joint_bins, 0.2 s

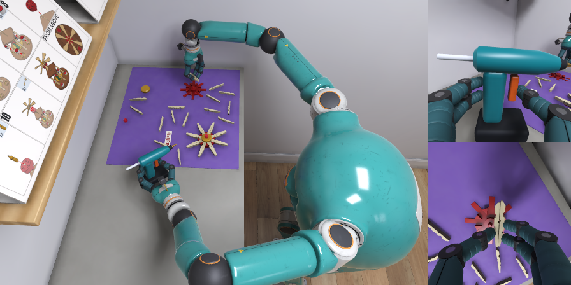R joints 108 79 -76 62 -82 92 -54, 598 -465 68, 1 -1 -100, -47 -88 0, 9, tips 0 -15 145, 12 13 147, -12 9 146. L joints 132 60 -130 110 -54 -43 -109, 630 28 115, 67 -74 -8, -74 -67 -1, 46, tips 0 33 146, 12 -31 147, -12 -31 147. Torso joints 385. Base. Camera 311 537 1067, 11 -56 -82, -98 -19 -1

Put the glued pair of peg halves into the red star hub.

120 137 132 136 127 125 51 0 128 128 128 128 128 128 128 128 128 128 128 128 128 128 128 128 64 128 128 128 128 128 128 128 128 128 128 128 128 128
